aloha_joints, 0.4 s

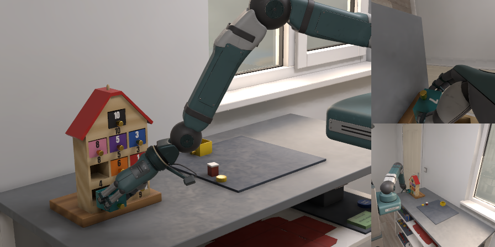R joints -56 64 88 -27 -57, 464 564 71, 68 11 -72, -14 99 1, 47, tips 15 15 124, 21 77 126, 4 77 125. Torso joints 789. Base. Camera -755 1270 638, 77 -58 -26, -61 -79 -3
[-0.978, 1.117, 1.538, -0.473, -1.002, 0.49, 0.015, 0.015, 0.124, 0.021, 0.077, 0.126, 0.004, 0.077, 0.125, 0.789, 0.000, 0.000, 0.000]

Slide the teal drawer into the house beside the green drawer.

[-0.966, 1.127, 1.496, -0.426, -0.987, 0.34, 0.016, 0.029, 0.122, 0.021, 0.067, 0.124, 0.004, 0.072, 0.124, 0.789, 0.000, 0.000, 0.000]
